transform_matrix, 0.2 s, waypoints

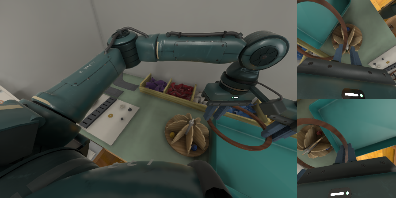R 409 -245 1027, 0 0 -100, -17 -98 0, 10. L 385 -68 1053, 0 0 -100, -45 89 0, 24. Base. Head 26 43. Camera 104 36 1325, 66 32 -68, 44 -90 0
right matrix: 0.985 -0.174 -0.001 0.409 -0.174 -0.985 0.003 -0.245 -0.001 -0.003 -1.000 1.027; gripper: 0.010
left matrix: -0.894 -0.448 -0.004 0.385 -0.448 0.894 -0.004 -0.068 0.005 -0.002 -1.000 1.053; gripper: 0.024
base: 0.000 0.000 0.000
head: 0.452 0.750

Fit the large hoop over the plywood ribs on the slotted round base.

right matrix: 0.985 -0.174 0.000 0.409 -0.174 -0.985 0.005 -0.245 -0.001 -0.005 -1.000 1.027; gripper: 0.000
left matrix: -0.894 -0.448 -0.004 0.383 -0.448 0.894 -0.003 -0.041 0.005 -0.001 -1.000 1.060
head: 0.450 0.747
